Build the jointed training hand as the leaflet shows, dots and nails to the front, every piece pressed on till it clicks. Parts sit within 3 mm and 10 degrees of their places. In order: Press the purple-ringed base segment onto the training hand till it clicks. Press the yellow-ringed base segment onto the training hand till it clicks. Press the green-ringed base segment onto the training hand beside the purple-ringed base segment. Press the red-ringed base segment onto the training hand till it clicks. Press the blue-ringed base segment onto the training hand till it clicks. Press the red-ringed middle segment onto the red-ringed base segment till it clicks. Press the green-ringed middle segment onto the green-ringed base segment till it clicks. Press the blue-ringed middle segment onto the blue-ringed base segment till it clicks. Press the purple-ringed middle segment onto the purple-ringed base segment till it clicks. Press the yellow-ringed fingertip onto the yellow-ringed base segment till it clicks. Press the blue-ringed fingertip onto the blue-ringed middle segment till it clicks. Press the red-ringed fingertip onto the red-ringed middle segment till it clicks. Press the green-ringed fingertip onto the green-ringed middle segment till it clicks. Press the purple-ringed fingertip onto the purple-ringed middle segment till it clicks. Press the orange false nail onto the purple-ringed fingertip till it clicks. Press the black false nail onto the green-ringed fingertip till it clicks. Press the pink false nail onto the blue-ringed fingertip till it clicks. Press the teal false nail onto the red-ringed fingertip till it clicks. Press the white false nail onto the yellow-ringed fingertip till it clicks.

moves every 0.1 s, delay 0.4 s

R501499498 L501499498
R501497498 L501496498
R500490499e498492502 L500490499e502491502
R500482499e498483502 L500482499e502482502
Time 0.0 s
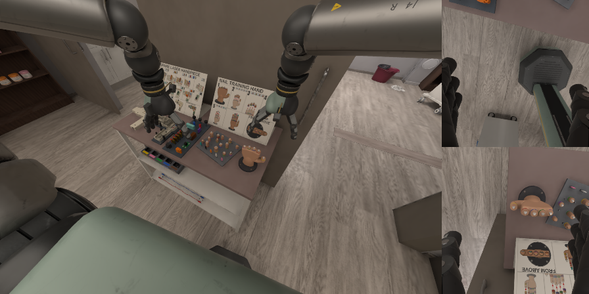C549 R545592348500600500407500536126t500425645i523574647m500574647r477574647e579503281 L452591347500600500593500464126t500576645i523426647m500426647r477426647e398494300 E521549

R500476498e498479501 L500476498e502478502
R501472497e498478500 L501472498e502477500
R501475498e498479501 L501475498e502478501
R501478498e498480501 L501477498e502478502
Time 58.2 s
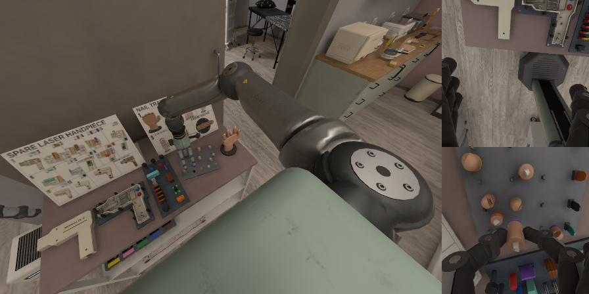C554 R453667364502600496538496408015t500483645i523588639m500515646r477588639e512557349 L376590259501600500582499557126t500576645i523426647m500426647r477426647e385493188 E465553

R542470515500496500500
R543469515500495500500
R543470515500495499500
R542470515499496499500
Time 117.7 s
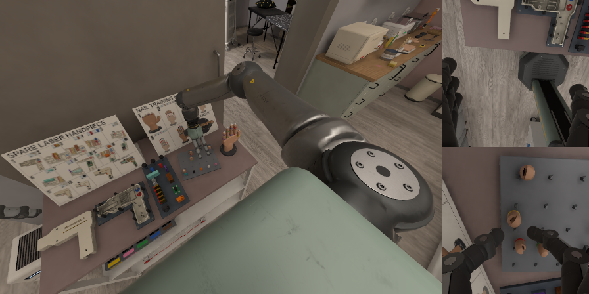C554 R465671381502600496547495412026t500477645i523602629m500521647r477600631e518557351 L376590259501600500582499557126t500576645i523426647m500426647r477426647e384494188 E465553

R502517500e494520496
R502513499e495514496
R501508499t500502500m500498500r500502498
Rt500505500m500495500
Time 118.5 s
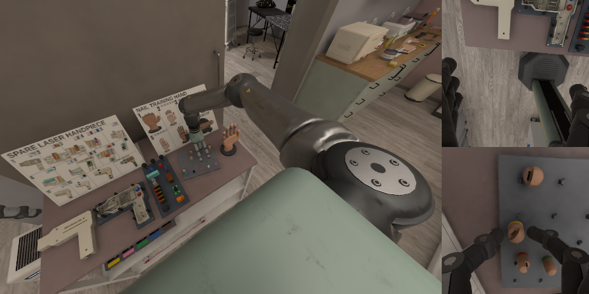C554 R466680382502600496546495411026t500478645i523602629m500521647r477600631e516565349 L376590259501600500582499557126t500576645i523426647m500426647r477426647e384494188 E465553

Rt500503498i500498501m500493497r500502498
Rt500506497i500494505m500488495r500499501
R501498499t500508497i500494505m500487495r500496503
R501492499t500508497i500494505r500494504
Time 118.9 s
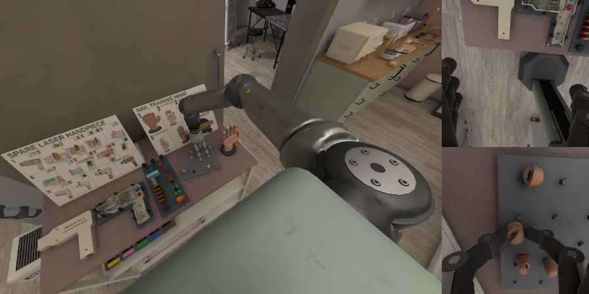C554 R466680382502600496546496411017t500482645i523602629m500517647r477599632e516565349 L376590259501600500582499557126t500576645i523426647m500426647r477426647e384494188 E465553

R501483499i500494505r500494505
R501469499t500508497i500493505r500493504
R502458499i500493504r500493504
R501449500i500493504r500493504
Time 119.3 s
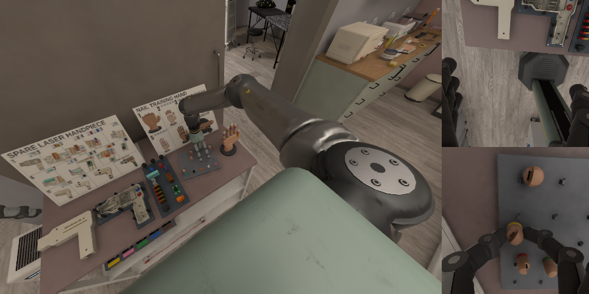C554 R466680382502600496546496411015t500482645i523598633m500515646r477597634e516565349 L376590259501600500582499557126t500576645i523426647m500426647r477426647e384494188 E465553

R504447499500502499500i500493504r500493504
R513448501500514500500i500493504r500493504
R526456504499527500500i500493504
R538463507499537500500
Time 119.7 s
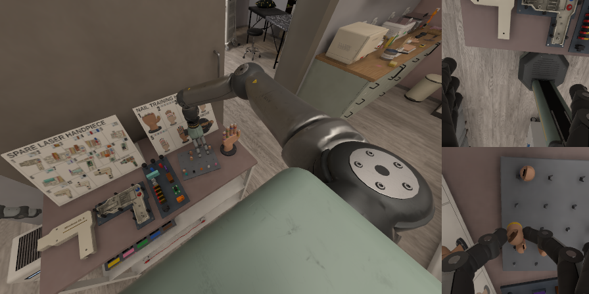C554 R466667382501600496546496411015t500483644i523590639m500515646r477588640e521557352 L376590259501600500582499557126t500576645i523426647m500426647r477426647e384494188 E465553

R544469509499543500500e542483502
R544472509499546500500e540481499
R541473507500548500500e537484497
R539475506500548499500e535487495
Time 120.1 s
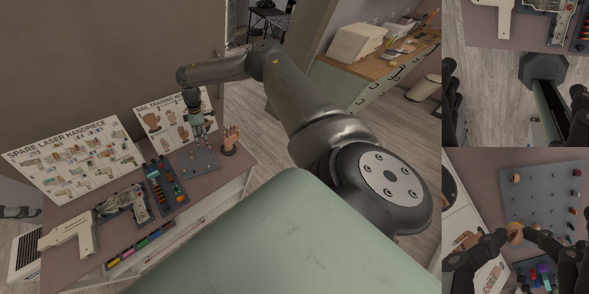C554 R471646383501600496526496404015t500483644i523582643m500515646r477581644e532545354 L376590259501600500582499557126t500576645i523426647m500426647r477426647e384494188 E465553

R538475507499547499500e532486493
R539474507499547500500e533490492
R541473507500548500500e532487490
R543472507500547500500e532488488
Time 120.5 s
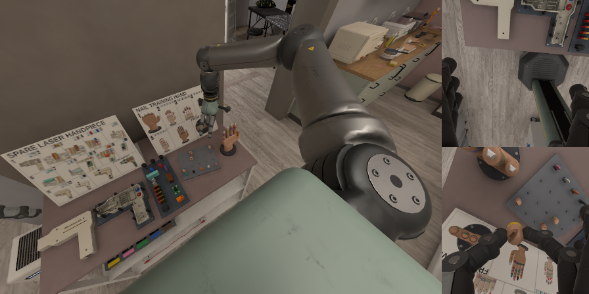C554 R489633386498600497459496409015t500483644i523579645m500515646r477580645e552537354 L376590259501600500582499557126t500576645i523426647m500426647r477426647e383494188 E465553

R544473507500545500500e531498489
R540487506499537500500
R532505506499528500500
R518529504500516499500
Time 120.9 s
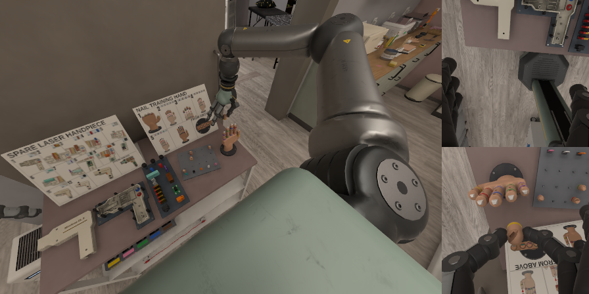C554 R506622390496600499409496459015t500483644i523579645m500515646r477580645e568532350 L376590259501600500582499557126t500576645i523426647m500426647r477426647e384494188 E465553

R505545501
R500545499
R500537499
R500525498
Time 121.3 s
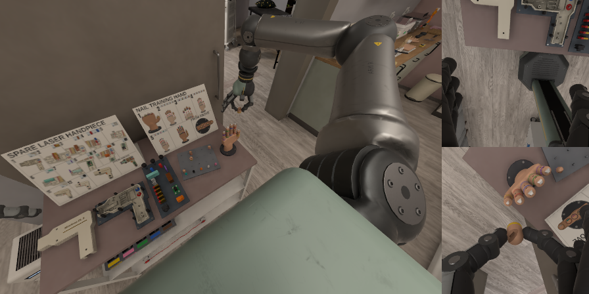C553 R523616393495600500401495515015t500483644i523579645m500515646r477580645e581534345 L376590259501600500582500557126t500576645i523426647m500426647r477426647e383494188 E465553

R500515498
R500507498
hold
hold
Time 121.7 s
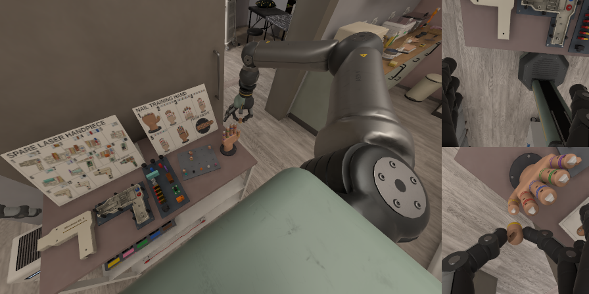C554 R525635394496600500402496519015t500483644i523579645m500515646r477580645e580541347 L376590259501600500582500557126t500576645i523426647m500426647r477426647e384494188 E465553

R500505499500501500500
R500510499e493501503
R500512499501502499500
R499511499
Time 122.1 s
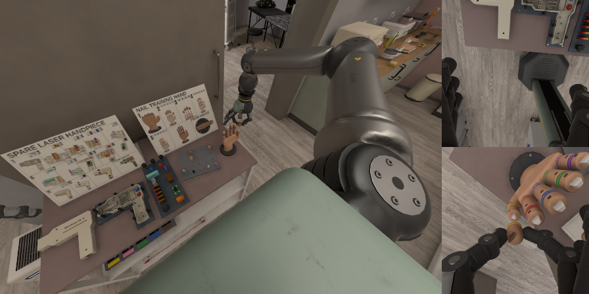C554 R524640394496600501402496519015t500483644i523579645m500515646r477580645e580543347 L376590259501600500582500557126t500576645i523426647m500426647r477426647e383494188 E465553

R500510498
R500508499
R500506499
R500504499
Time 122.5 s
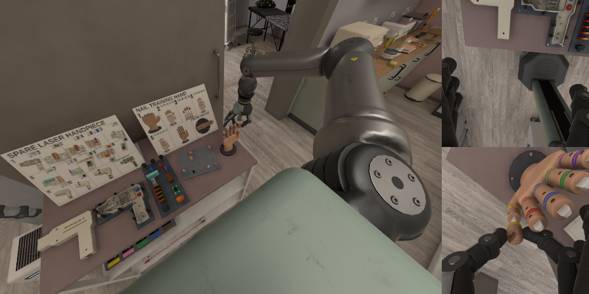C554 R524644394497600501402496521015t500483644i523579645m500515646r477580645e578543348 L376590259501600500582500557126t500576645i523426647m500426647r477426647e383494188 E465553

hold
hold
hold
R501502499t500513495i500501499m500480491r500500499
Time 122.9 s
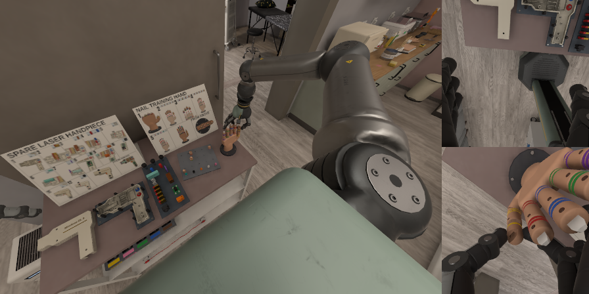C554 R524648394497600502402497521015t500483644i523579645m500515646r477580645e578545348 L376590259501600500582500557126t500576645i523426647m500426647r477426647e383494188 E465553

R501504499t500520491m500470484
R501506499t500521491i500500499m500469484
R501507499i500499500r500499500
R501507499t500520491r500499501
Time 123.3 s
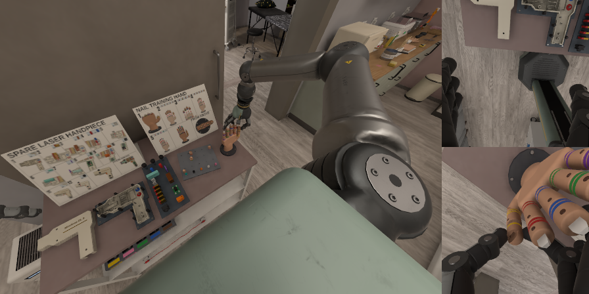C554 R524648394497600502402496521014t500483644i523579645m500515646r477580645e578545348 L376590259501600500582500557126t500576645i523426647m500426647r477426647e383494188 E465553

R501507499i500499501
R501508499
R501508499
R501506499
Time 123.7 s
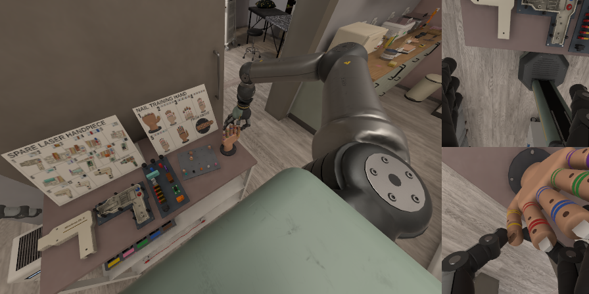C553 R524649394497600502402496521013t500484644i523579644m500514646r477579644e577546349 L376590259501600500582499557126t500576645i523426647m500426647r477426647e383494189 E465553

R501507499
R501508499
hold
hold
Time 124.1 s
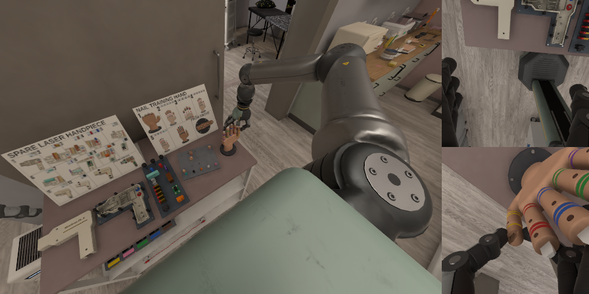C553 R524650394497600502402496521013t500484644i523578645m500514646r477579645e577546349 L376590260501600500582499557126t500576645i523426647m500426647r477426647e383494189 E465553

R501501500t500510496m500483493
R501502499t500501500m500499500
R500502499t500499500m500501500
R501500499
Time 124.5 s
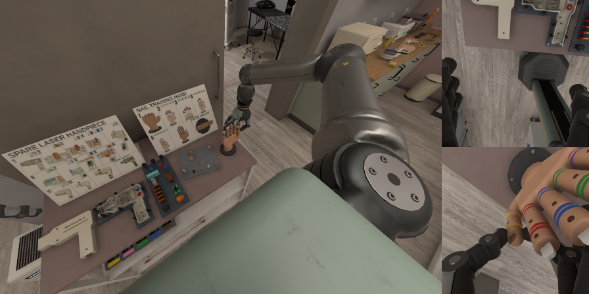C553 R524651395497600502402496521013t500484644i523578645m500514645r477578645e577546350 L376590260501600500582499557126t500576645i523426647m500426647r477426647e383494189 E465553

Rt500499500
Rm500501500
Rt500498500
hold
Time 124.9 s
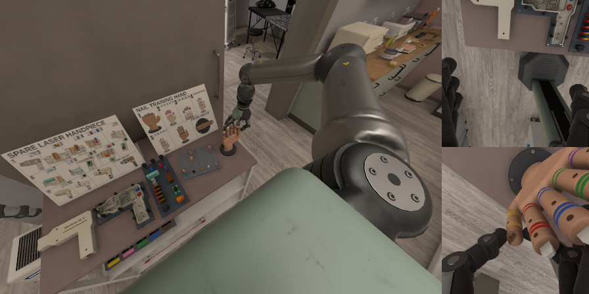C554 R524650394497600502402497521016t500482644i523578645m500516646r477578645e577546349 L376590259501600500582500557126t500576645i523426647m500426647r477426647e383494188 E465553

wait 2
R500492498t500501500
R500483498
R500470499i500502499r500502499
R500460499t500499500i500513493m500502500r500512493
R500457498500495500500i500516490r500514492
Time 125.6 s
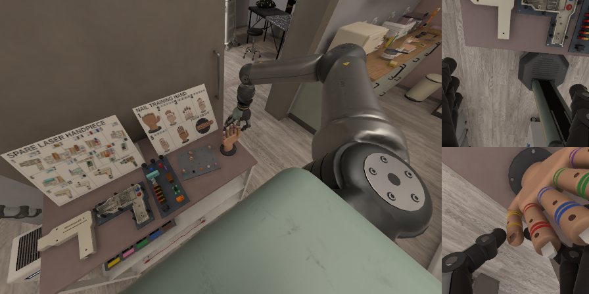C554 R524651394497600502402496521020t500480644i523578645m500517646r477578645e577546349 L376590259501600500582500557126t500576645i523426647m500426647r477426647e384494188 E465553

R498461498500487500500t500498501i500516489r500514492e499483498
R492470497500473500500i500513491r500511492e492484501
R486482496500460499500t500498501i500508495r500510492e485487504
R482491496500454499500i500505496m500501500e481490506
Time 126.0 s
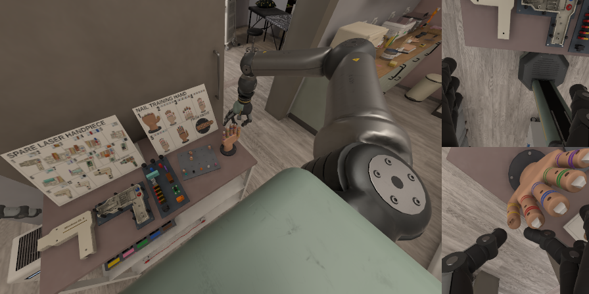C554 R524639394496600502402496521019t500481644i523582644m500518646r477581643e580543347 L376590259501600500582500557126t500576645i523426647m500426647r477426647e383494188 E465553

R482497495499454500500i500502498r500505496e481492506
R483499495499453500500i500502498e480493506
R483499495500453500500e480493505
R484499495501453500500e481492504
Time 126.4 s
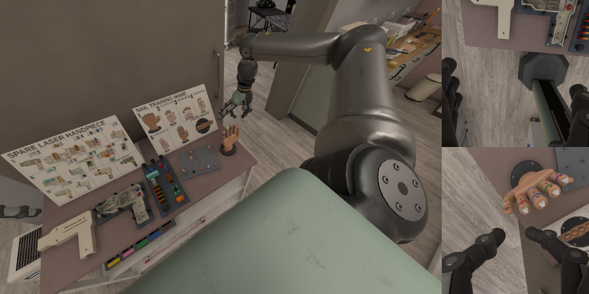C554 R521626393496600501402496482023t500479645i523600631m500519646r477597633e578536347 L376590259501600500582500557126t500576645i523426647m500426647r477426647e383494188 E465553

R485499495500453500500e480492504
R486499496500454500500e479492504
R485500496500453500500e479492503
R486500496500453500500e480492502
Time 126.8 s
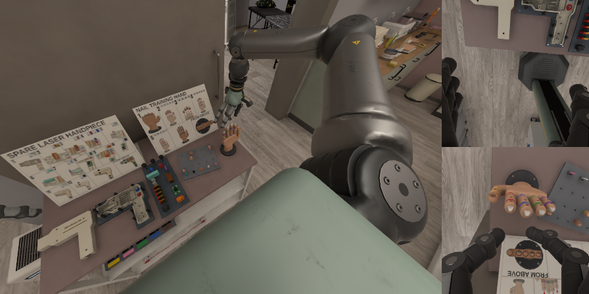C554 R513626391497600497437496423024t500478645i523602630m500520646r477602629e571533349 L376590259501600500582500557126t500576645i523426647m500426647r477426647e384494188 E465553

R486499496500453500500e480491501
R487498496500454500500e481493501
R486499495500454500500e484499502
R486499495500454500500
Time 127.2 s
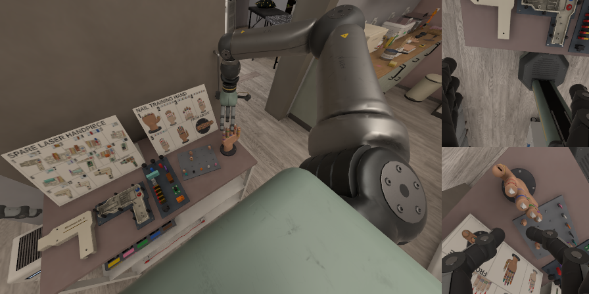C554 R507626390500600496503496400024t500478645i523602629m500520646r477602629e563529350 L376590259501600500582500557126t500576645i523426647m500426647r477426647e384494188 E465553

R486499496500453500500
R486499496501454500500e487500501
R486499495501454500500
R486499495500454500500e487501501
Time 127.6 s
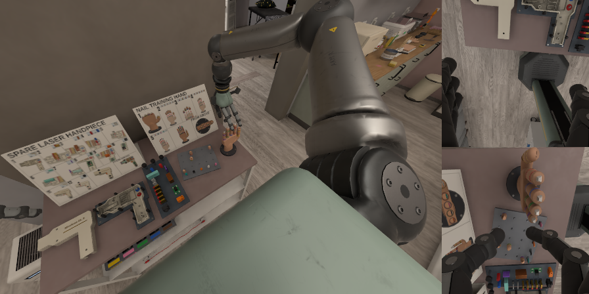C554 R501626388503600497567496426024t500478645i523602629m500520646r477602629e556526351 L376590259501600500582500557126t500576645i523426647m500426647r477426647e384494188 E465553

R485499495500453500500e487501501
R485500495500453500500
R484500495500454500500e487501500
R482503495500454500500e487504501
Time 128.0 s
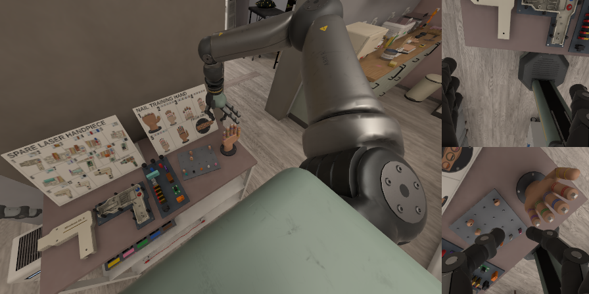C554 R494626387504600500599496488024t500478645i523602629m500520646r477602629e550525351 L376590259501600500582500557126t500576645i523426647m500426647r477426647e384494188 E465553

R483510495500456500500e485504501
R489522497500465501500e486505501
R496534498500477501500e489513503
R500544499501488500500e490525506
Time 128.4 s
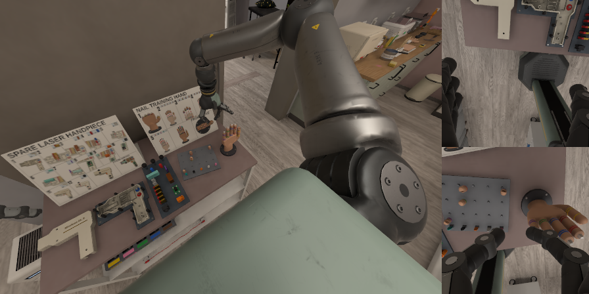C554 R487626385504600502582495556024t500478645i523602629m500520646r477602629e545525351 L376590259501600500582500557126t500576645i523426647m500426647r477426647e384494188 E465553

R501550499e488529506
R502553499e487531505
R501549500e489533504
R501544499e487530502
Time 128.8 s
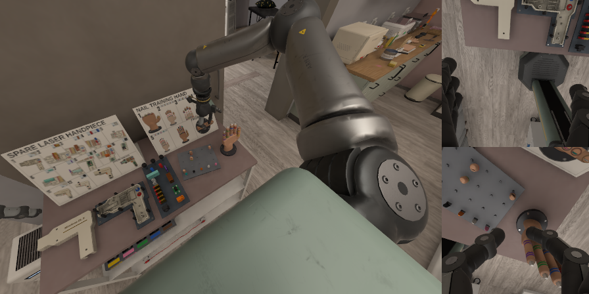C554 R482635384502600504543496590024t500478645i523602629m500520646r477602629e540528352 L376590259501600500582499557126t500576645i523426647m500426647r477426647e384494188 E465553

R501536499500500501500e490524501
R501525499
R501515499
R501506499
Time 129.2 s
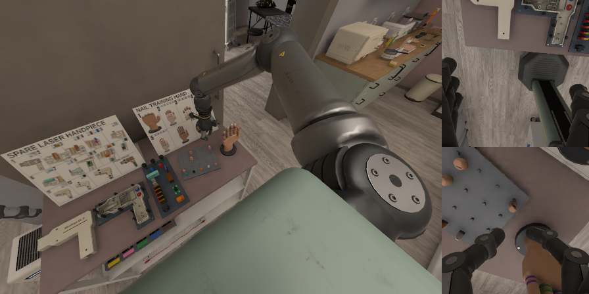C554 R481658384502600504540495592024t500478645i523602629m500520646r477602629e535541354 L376590259501600500582500557126t500576645i523426647m500426647r477426647e384494188 E465553

R501502499
hold
hold
R502505499
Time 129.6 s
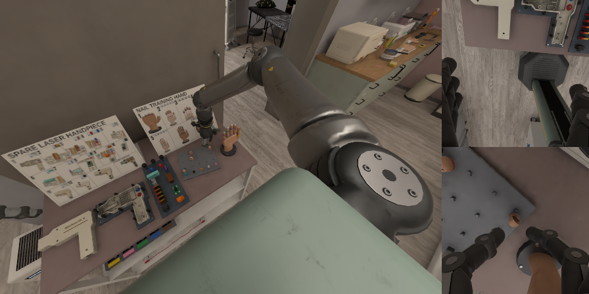C554 R481670384502600504540496592024t500478645i523602629m500520646r477602629e532549354 L376591259501600500582499557126t500576645i523426647m500426647r477426647e384494188 E465553

R502512499
R502517499
R501516500500499500500
R501513499
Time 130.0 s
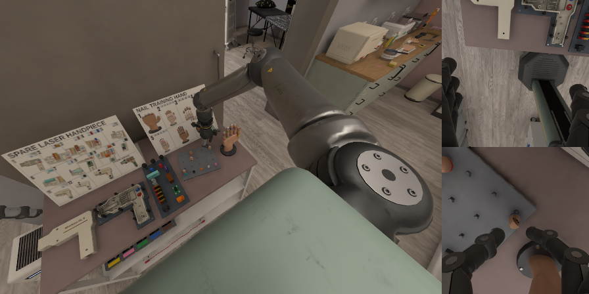C554 R481671384501600504540496592024t500478645i523602629m500520646r477602629e532550354 L376590259501600500582499557126t500576645i523426647m500426647r477426647e384494188 E465553

R501508499t500502500m500499501
R501503499t500506500m500496501
hold
Rt500506500m500494500
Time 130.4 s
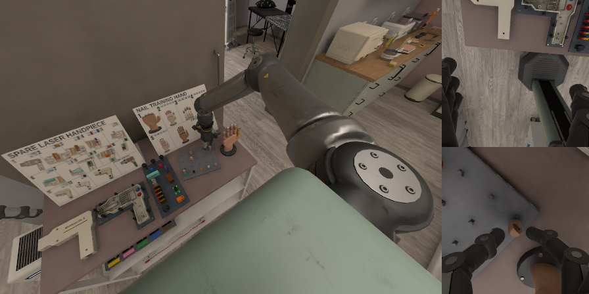C554 R482678384502600504539496592024t500478645i523602629m500520646r477602629e530554354 L376590259501600500582499557126t500576645i523426647m500426647r477426647e384494188 E465553

Rt500506500m500494500
Rt500501499m500498499
Rt500504498i500499501m500493497r500499501
Rt500507497i500495505m500488495r500495505
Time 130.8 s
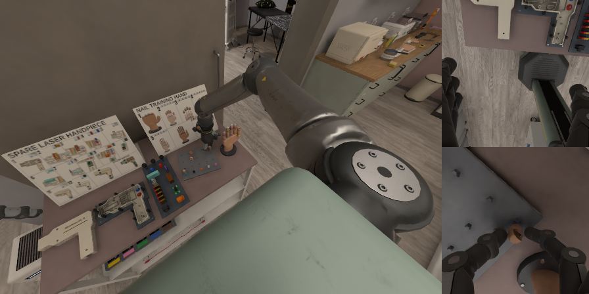C554 R482680384502600504539496592018t500482645i523602629m500518647r477602629e529556354 L376590259501600500582500557126t500576645i523426647m500426647r477426647e384494188 E465553

Rt500509496i500494505m500486494r500494505
R501493499i500494505r500494505
R501484499i500494505r500494505
R500471500i500494505r500494505
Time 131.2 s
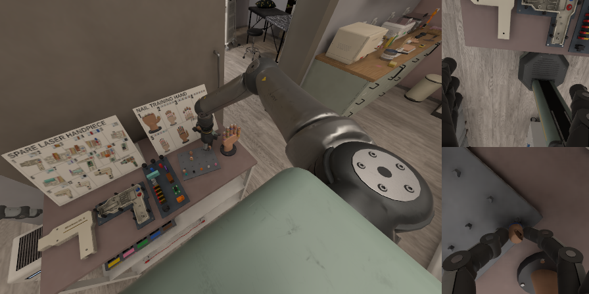C554 R482680384502600504539496592014t500484645i523602629m500516647r477602629e529556354 L376591259501600500582499557126t500576645i523426647m500426647r477426647e384494188 E465553

R501461499i500493505r500493505
R501452499
R501448498
R500446499i500497502r500497502
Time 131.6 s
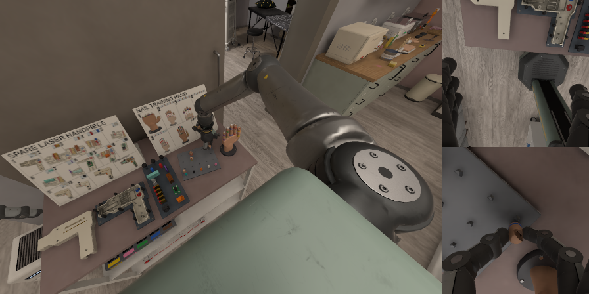C554 R482677384501600504539496592012t500485645i523596635m500515647r477596635e531554354 L376591259501600500582499557126t500576645i523426647m500426647r477426647e384494188 E465553

R501449499500503499500
R502453499500516500500
R503459499500530500500
R505467500499539500500
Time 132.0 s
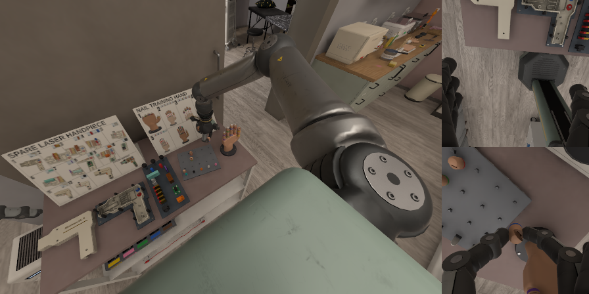C554 R482657384501600504539496592012t500485645i523589640m500515647r477589640e536541354 L376590259501600500582499557126t500576645i523426647m500426647r477426647e384494188 E465553

R506473500499544500500
R509477500499545500500
R511479500500545500500
R513481500500546500500e507497499
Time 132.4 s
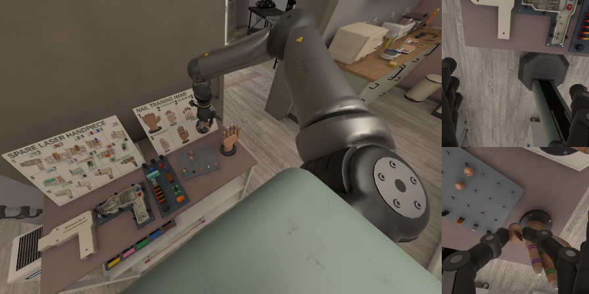C554 R482637384502600504560495580012t500485644i523587641m500515647r477587641e542531353 L376591259501600500582499557126t500576645i523426647m500426647r477426647e384494188 E465553

R515484500500546500500e508492497
R518488501500547499500e510493497
R520491501499546500500e513500499
R522495501499546500500e516498498
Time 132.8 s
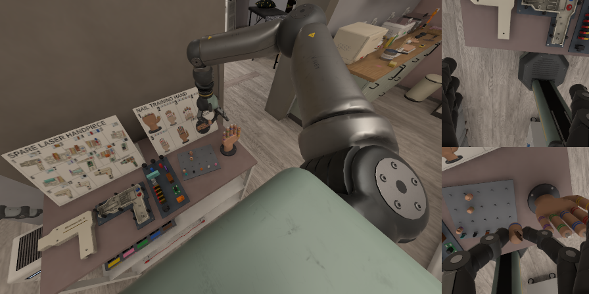C554 R486626384504600501597496525012t500485644i523587642m500515647r477587641e546530352 L376591259501600500582499557126t500576645i523426647m500426647r477426647e384494188 E465553

R523497501500546500500e517499498
R524499501500546500500e519505499
R525501501500545500500e522509499
R528502501500544500500e523510498
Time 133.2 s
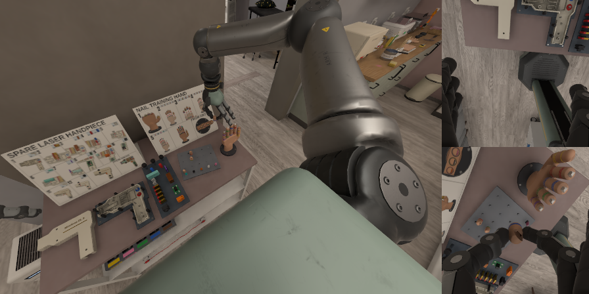C554 R493620385504600498590496456012t500485644i523587642m500515647r477587641e552527351 L376590259501600500582499557126t500576645i523426647m500426647r477426647e384494188 E465553

R528501501500539500500e522502495
R522501500500526500500e515498495
R515500499500514500500
R508500499
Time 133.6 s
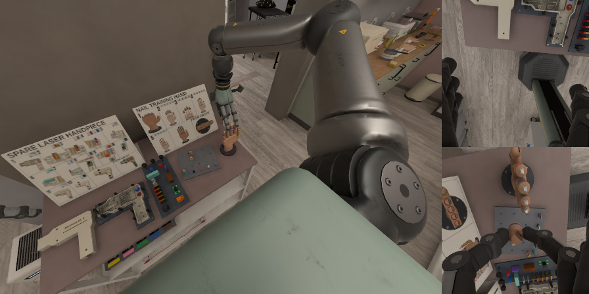C554 R503620385502600496541496409012t500485644i523587642m500515647r477587641e562528350 L376590259501600500582499557126t500576645i523426647m500426647r477426647e384494188 E465553

hold
R500499499500500499500
hold
R501500499
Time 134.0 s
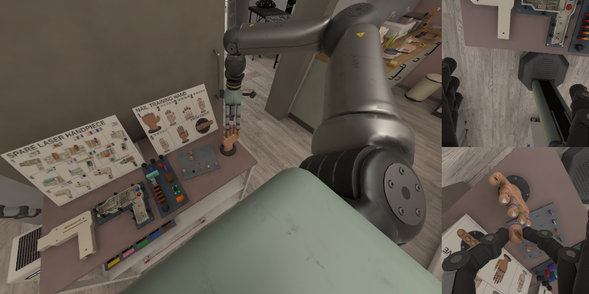C554 R512621386500600496500496400012t500485644i523587642m500515646r477587642e571529348 L376590259501600500582500557126t500576645i523426647m500426647r477426647e383494188 E465553

R501504499499500500500
R501509500
R500512500499501499500
R500512500
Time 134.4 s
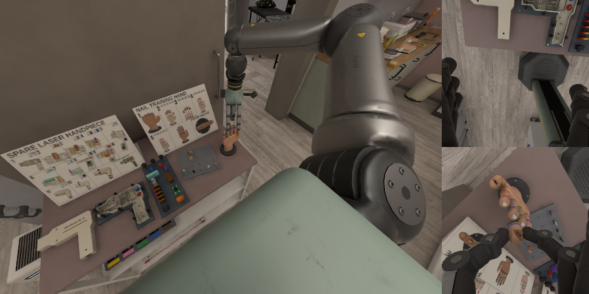C554 R513621386500600496499496400012t500485644i523587642m500515646r477587641e571529348 L376590259501600500582500557126t500576645i523426647m500426647r477426647e384494188 E465553

R500510499499500499500
R500508499
R500506499
R501504499
